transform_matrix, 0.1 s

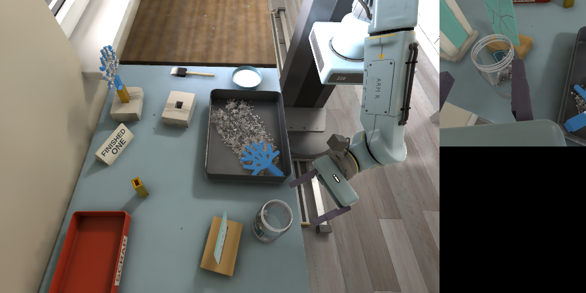R 679 -334 144, 39 -89 -22, -91 -40 1, 72. Base. Camera 865 -498 614, -51 0 -86, -2 100 1
matrix: 0.096 -0.915 0.392 0.679 -0.194 -0.403 -0.894 -0.334 0.976 0.009 -0.216 0.144; gripper: 0.072
base: 0.000 0.000 0.000

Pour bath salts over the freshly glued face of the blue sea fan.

matrix: 0.097 -0.915 0.391 0.679 -0.195 -0.403 -0.894 -0.336 0.976 0.011 -0.218 0.143
